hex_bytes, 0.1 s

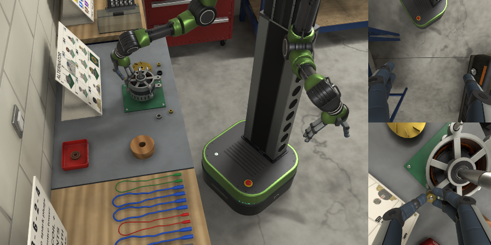R -311 1305 1398, 5 100 -3, 89 -6 -44, 8, tips 0 -13 145, 12 14 146, -12 11 146. L 492 1183 939, 0 100 0, 100 0 6, 126, tips 0 75 145, 12 -74 147, -12 -74 147. Base. Camera 1439, -2 76 65, 100 3 0

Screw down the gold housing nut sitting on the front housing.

8098068087F87D8A9BFFF8008107F98008008008007ED7F4800800800800800800000800800800800800800800800800800800800
